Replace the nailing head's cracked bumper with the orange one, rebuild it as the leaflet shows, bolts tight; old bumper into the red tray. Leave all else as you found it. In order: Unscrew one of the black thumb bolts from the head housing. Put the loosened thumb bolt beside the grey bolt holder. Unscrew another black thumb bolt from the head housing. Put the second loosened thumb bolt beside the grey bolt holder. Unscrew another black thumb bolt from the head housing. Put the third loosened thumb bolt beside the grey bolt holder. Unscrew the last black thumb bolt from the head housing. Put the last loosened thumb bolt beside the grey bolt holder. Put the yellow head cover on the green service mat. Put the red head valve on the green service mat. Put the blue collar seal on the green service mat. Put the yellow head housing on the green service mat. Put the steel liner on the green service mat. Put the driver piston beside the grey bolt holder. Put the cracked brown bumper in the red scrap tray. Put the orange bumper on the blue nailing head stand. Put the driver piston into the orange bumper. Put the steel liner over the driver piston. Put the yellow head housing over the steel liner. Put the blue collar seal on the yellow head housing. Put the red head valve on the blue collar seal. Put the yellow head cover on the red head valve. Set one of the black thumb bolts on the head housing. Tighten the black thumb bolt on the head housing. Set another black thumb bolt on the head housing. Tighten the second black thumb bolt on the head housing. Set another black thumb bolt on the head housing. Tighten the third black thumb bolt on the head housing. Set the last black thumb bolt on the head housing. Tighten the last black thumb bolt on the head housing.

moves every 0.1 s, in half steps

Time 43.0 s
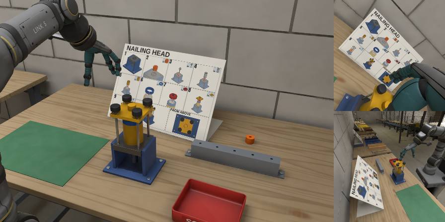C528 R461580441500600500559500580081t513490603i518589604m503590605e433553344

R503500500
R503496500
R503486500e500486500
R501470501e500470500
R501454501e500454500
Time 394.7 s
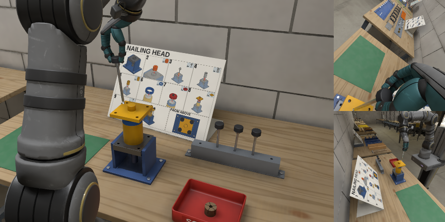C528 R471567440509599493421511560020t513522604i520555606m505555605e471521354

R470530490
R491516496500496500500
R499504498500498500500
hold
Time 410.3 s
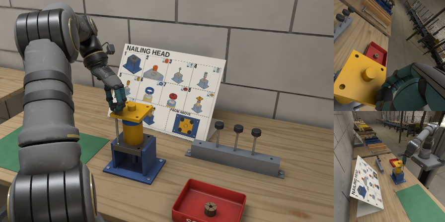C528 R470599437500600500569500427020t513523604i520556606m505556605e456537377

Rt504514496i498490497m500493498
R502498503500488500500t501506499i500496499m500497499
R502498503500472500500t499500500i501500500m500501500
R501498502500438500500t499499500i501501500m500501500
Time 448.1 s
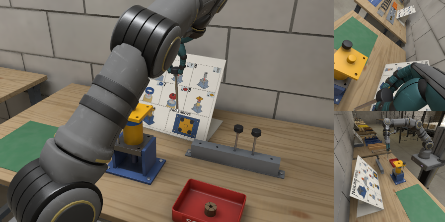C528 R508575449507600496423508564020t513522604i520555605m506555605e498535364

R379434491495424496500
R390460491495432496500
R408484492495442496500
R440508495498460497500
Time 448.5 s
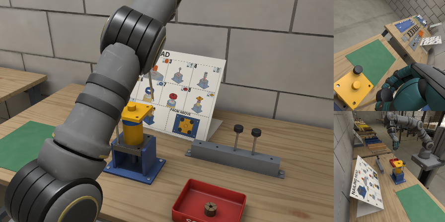C528 R490569447511599497405512529020t513522604i520555605m506555605e492536370

R466518498499476498500
R487518499
hold
hold
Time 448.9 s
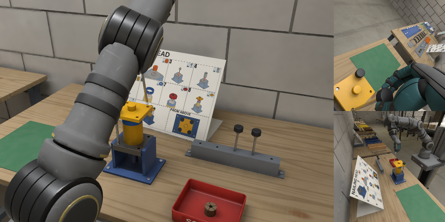C528 R487571447512599497403512523020t513522604i520555605m506555605e491536371

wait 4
R503498498
hold
hold
hold
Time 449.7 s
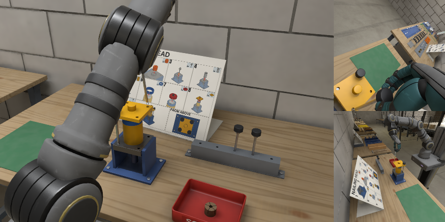C528 R487571447512599497403512523020t513522604i520555605m506555605e491536371

hold
R501502497
R501504494
R501506494
R501506497
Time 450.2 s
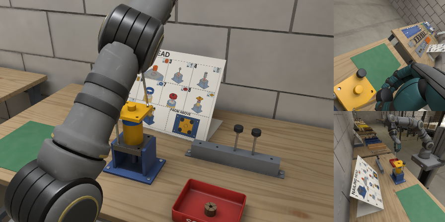C528 R488572446512599497403512523020t513522604i520555605m506555605e492535370

R500508500
R502508499
R504508500
R509508499
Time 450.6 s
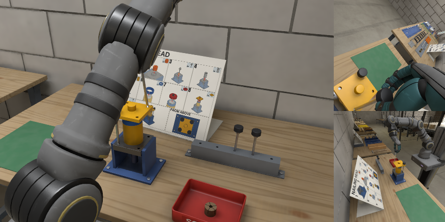C528 R488573446512599497403512523020t513522604i520555605m506555605e492535369

R507510500
R506512499
R506510499500500504500
R511506498502500511500
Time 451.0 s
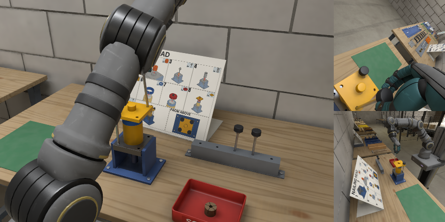C528 R489575446511599497403511523020t513522604i520554605m506555605e492535369

R515504498502500515500
R518502498502500518500
R515502498502500515500
R511500498
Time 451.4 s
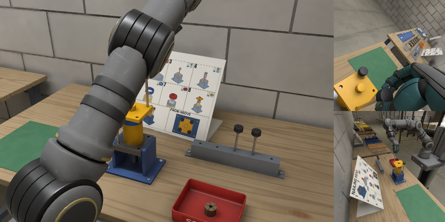C528 R491576446501600499403502523020t513522604i520554605m506555605e496537369

R506500499500500504500
hold
hold
R500522500
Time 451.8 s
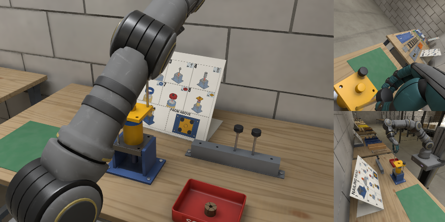C528 R491576446500600499403500523020t513522604i520554605m506555605e496538369

R500546500
R500576500
R502590499
R502588499
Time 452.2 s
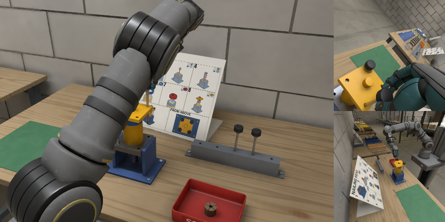C528 R491589446500600498403500523020t513522604i520554605m506555605e498538368

R502572499
R500542500
R500518500
hold
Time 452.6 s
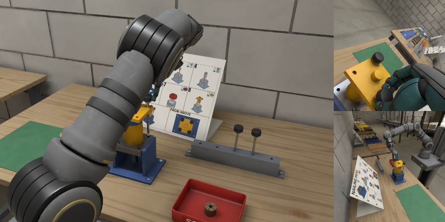C528 R491597446500600498403500523020t513522604i520555605m506555605e499539369

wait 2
R502500499
R502504499
R502508499
R500510500
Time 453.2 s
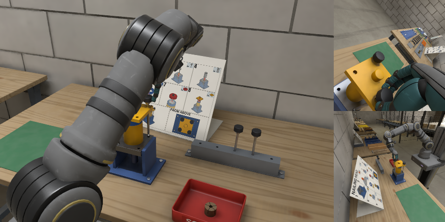C528 R491597446500600499403500523020t513522604i520554605m506555605e499539369

R500512500
Rm499491497
hold
hold
